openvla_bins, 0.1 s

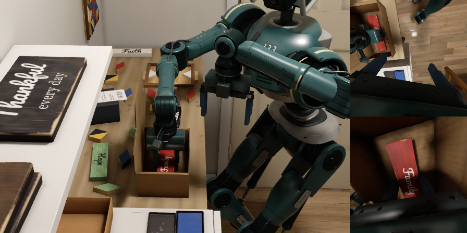R -26 149 1580, 1 85 52, -100 -1 4, 50. L 135 -3 1400, 0 85 53, 93 20 -31, 110. Base. Camera 978, 0 -85 -52

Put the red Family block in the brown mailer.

128 129 128 128 128 128 92 128 128 128 128 128 128 255 128 128 128
